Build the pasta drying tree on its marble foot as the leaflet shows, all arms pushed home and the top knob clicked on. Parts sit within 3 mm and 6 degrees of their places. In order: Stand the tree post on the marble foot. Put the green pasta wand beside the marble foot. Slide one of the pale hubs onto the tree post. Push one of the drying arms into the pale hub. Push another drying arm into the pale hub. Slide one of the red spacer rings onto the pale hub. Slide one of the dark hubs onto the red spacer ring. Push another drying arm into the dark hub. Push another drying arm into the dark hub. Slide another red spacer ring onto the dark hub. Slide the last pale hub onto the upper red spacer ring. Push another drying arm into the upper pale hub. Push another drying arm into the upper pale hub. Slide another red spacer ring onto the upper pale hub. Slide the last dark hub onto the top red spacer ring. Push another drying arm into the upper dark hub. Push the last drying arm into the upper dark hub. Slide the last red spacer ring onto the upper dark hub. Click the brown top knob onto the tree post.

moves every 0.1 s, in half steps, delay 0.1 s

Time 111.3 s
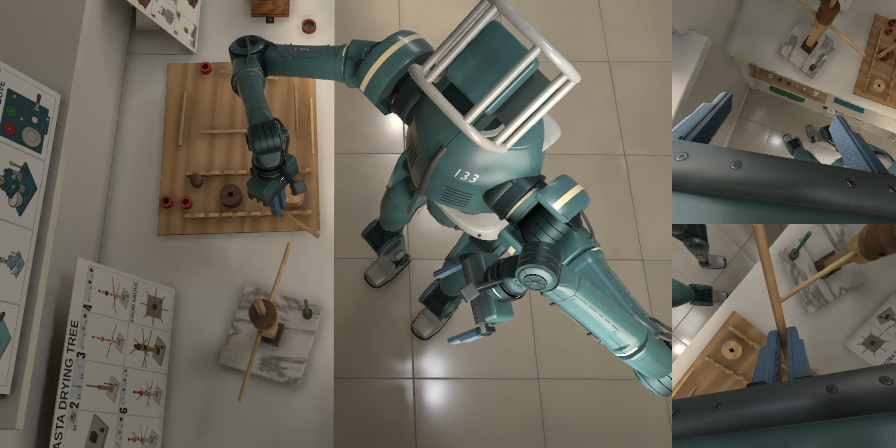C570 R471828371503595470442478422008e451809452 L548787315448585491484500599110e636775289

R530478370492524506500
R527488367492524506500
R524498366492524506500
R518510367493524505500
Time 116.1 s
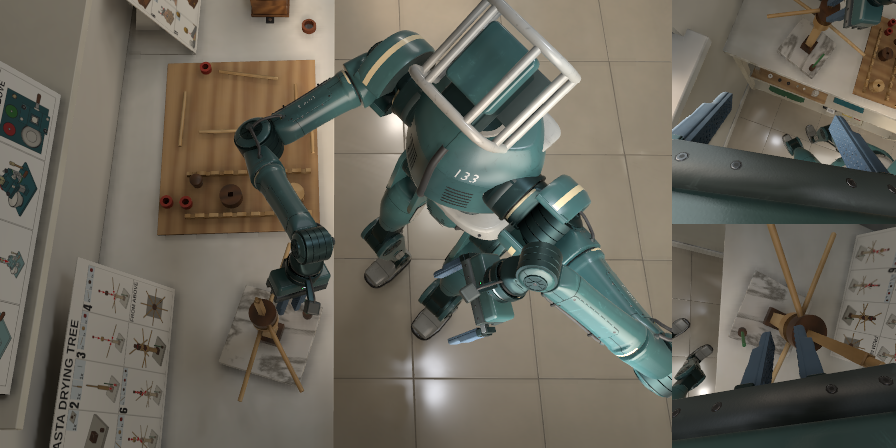C570 R476831331473592473411465470023e457802412 L548787315448585491484500599110e636775289

R489522639512550493500e461432592
R483530635511552491500e471440597 Le502500499
R478536633511552489500e479466600
R473542633511552489500
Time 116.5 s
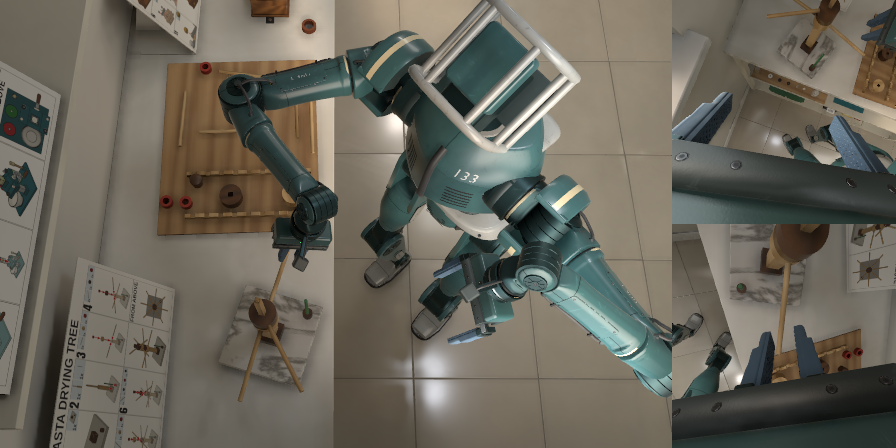C570 R473835360471595489404471502023e450791432 L548787315448585491484500599110e636775289

R470546630511550489500
R468546624508550488500
R467550622506550489500
R463552619506548489500
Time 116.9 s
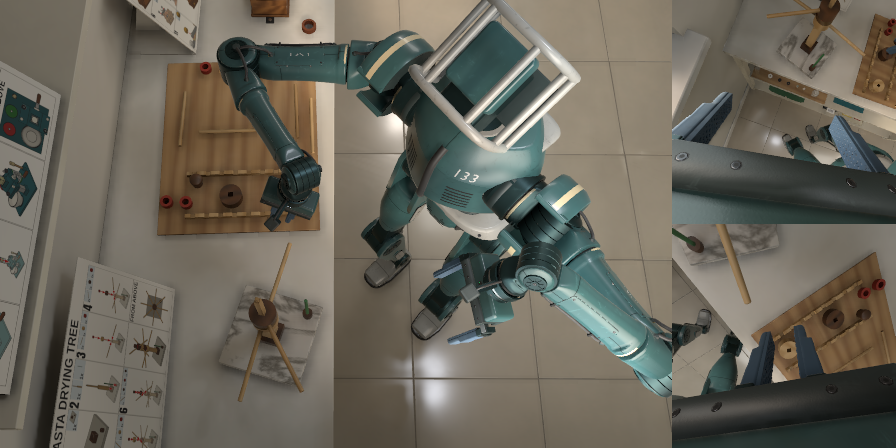C570 R467844386478597503409478535023e450795457 L548787315448585491484500599110e636775289

R462552616505546487500
R460554612504548488500
R460556610502548488500
R458556607500546489500
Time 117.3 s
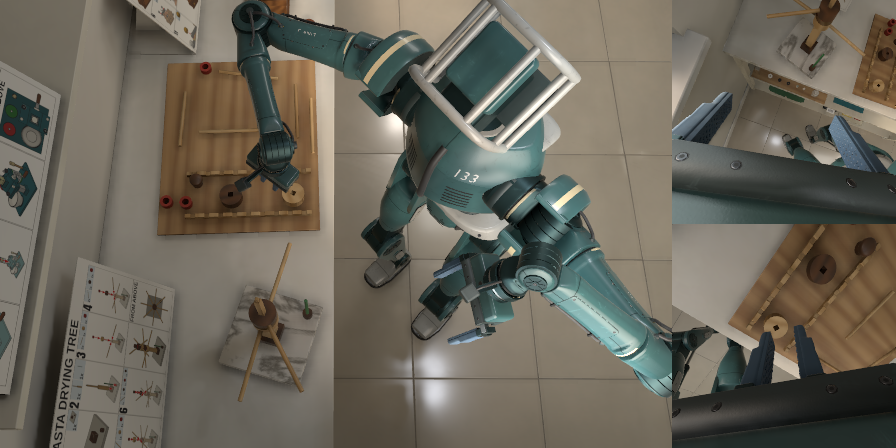C570 R459856411489599512424484564023e459797482 L548787315448585491484500599110e636775289

R455558606500544489500
R454558602500544489500
R451560601497544488500
R449562602495544489500
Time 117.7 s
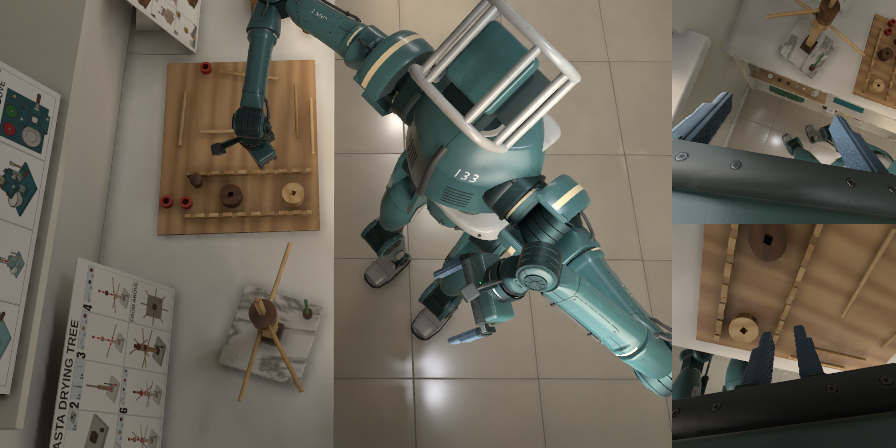C570 R450868433501599513448490585023e471795498 L548787315448585491484500599110e636775289

R450562599496542491500
R449562595496542491500
R449560591494540492500
R451558584495538493500
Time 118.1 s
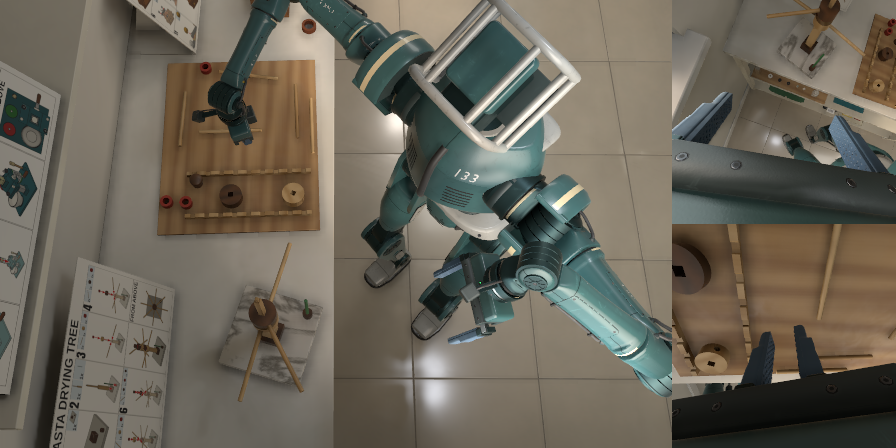C570 R440881454513599508476495597023e476793502 L548787315448585491484500599110e636775289

R464544563496528495500
R476528541497518497500
R488512518
hold
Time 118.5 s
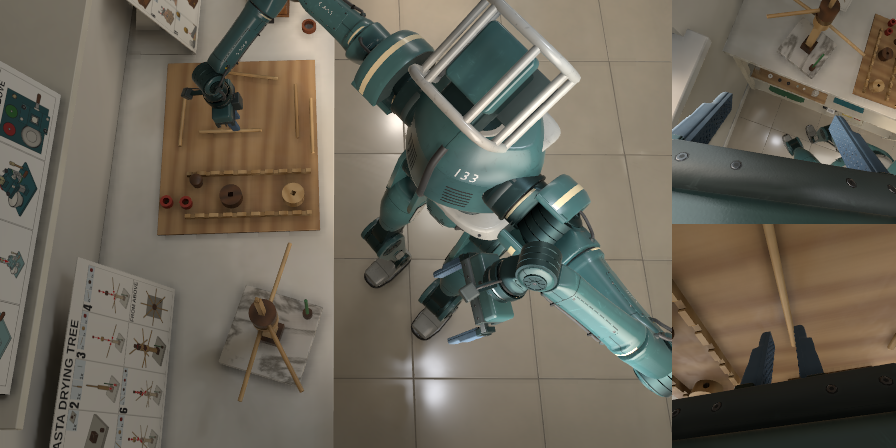C570 R433890467517599502494499600023e475793502 L548787315448585491484500599110e636775289

hold
hold
hold
R501510502
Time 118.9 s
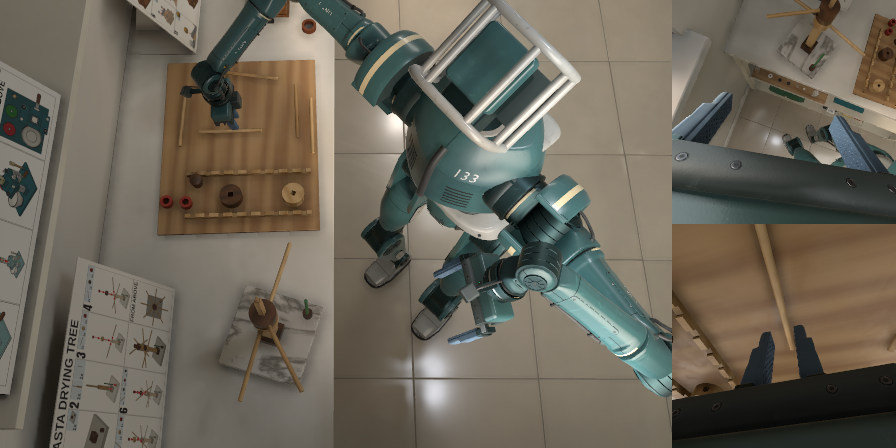C570 R433890467517599502494499600023e475794502 L548787315448585491484500599110e636775289

R501524502
R501542502
R500552500500502500500
R501546502
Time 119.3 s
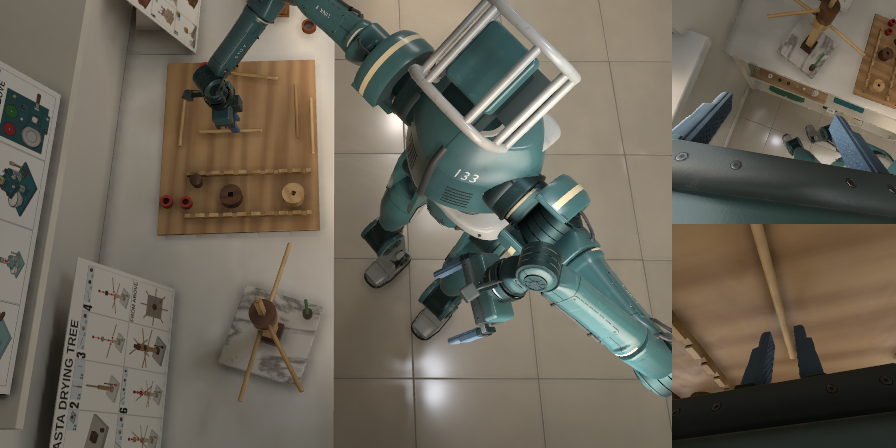C570 R434897467517599502494499600023e473796499 L548787315448585491484500599110e636775289

R500532500
R500516500
R500506500
hold
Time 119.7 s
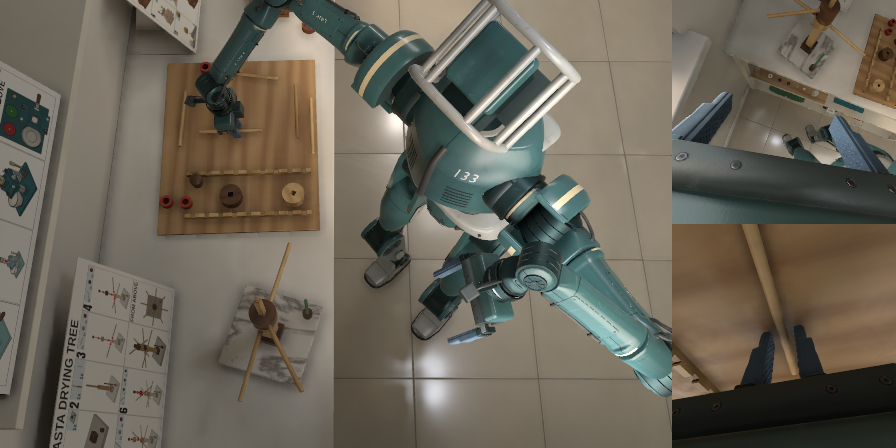C570 R434902467517599502494499600023e471798498 L548787315448585491484500599110e636775289

hold
R500500500500500500476
hold
hold
hold
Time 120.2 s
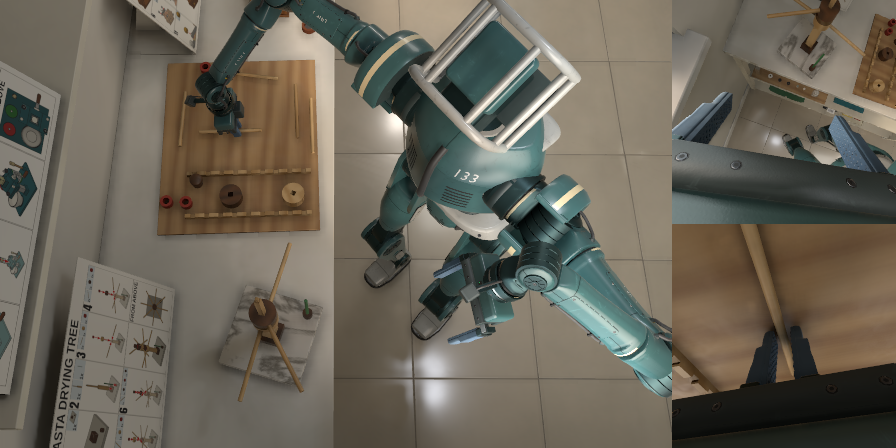C570 R434902467517599502494499600012e471798498 L548787315448585491484500599110e636775289

hold
hold
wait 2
R500482500
R500460500
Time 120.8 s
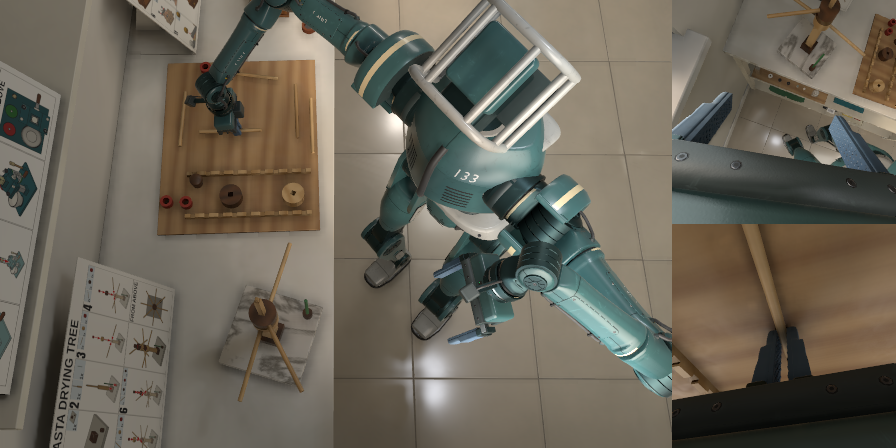C570 R434901467517599502494499600008e472797498 L548787315448585491484500599110e636775289

R500432500
R503412492
R506416463500510500500
R510432431499518498500
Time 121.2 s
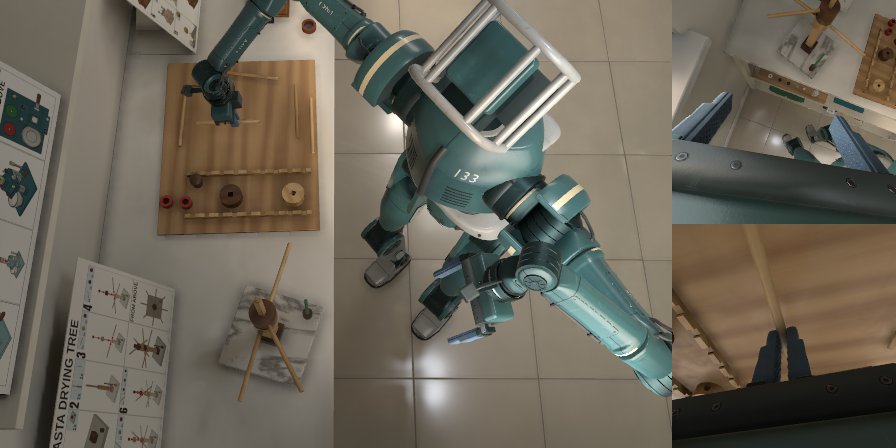C570 R434885464516599502497499600008e477792503 L548787315448585491484500599110e636775289

R514448399499528498500
R518456382499532498500
R518460377500534500500
R517460376500534500500
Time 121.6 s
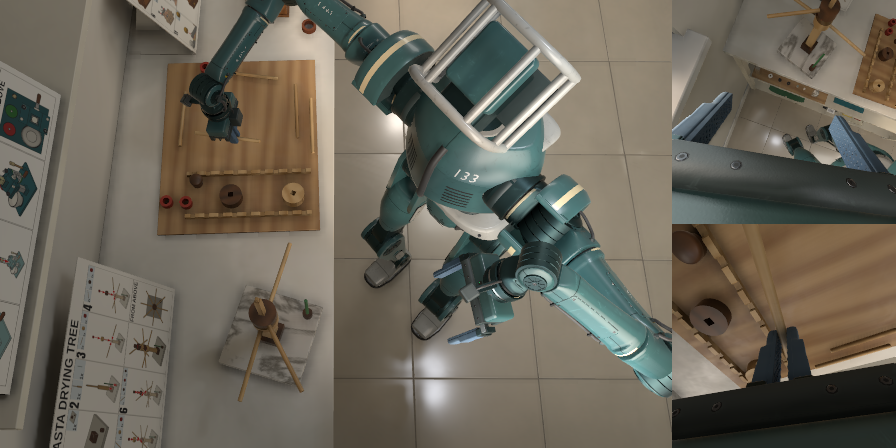C570 R437875441516599498519499598008e472795498 L548787315448585491484500599110e636775289

R517460376499534498500e454514448
R517458376499534498500e454510441
R516458378500534500500e452506431
R516462378500534500500e456512425
